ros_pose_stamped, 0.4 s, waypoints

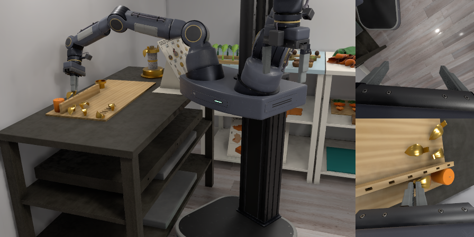R 441 -641 79, 30 40 -87, 80 40 46, 4. L 311 439 328, 0 0 -100, 9 100 0, 110. Base. Camera 1130 1044 581, -57 -74 -35, -79 62 -3
right_pose: {position: {x: 0.4411, y: -0.6407, z: 0.0786}, orientation: {x: 0.486, y: 0.835, z: 0.255, w: 0.031}}
right_gripper: {position: 0.0039}
left_pose: {position: {x: 0.3106, y: 0.4385, z: 0.3282}, orientation: {x: -0.046, y: -0.999, z: 0.000, w: 0.002}}
left_gripper: {position: 0.1100}
base: {forward: 0.0000, left: 0.0000, turn_left: 0.000}

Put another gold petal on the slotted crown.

right_pose: {position: {x: 0.3828, y: -0.6556, z: 0.1414}, orientation: {x: 0.403, y: 0.886, z: 0.227, w: -0.012}}
right_gripper: {position: 0.0000}
left_pose: {position: {x: 0.3109, y: 0.4388, z: 0.3284}, orientation: {x: -0.046, y: -0.999, z: 0.000, w: 0.003}}
base: {forward: 0.0001, left: 0.0000, turn_left: 0.000}
